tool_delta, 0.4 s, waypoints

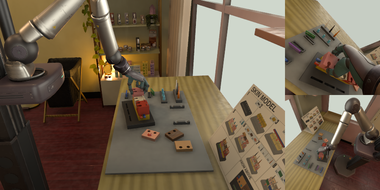R -45 506 1098, 0 100 0, 98 0 20, 47, tips 15 16 124, 24 78 125, 6 78 125, -10 43 56, -22 42 51. Base. Camera 615, -2 43 90, 100 4 0

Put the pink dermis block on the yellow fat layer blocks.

R498500508501501501485t502530493i499483497m499485496r500500500l500500500 B500500500
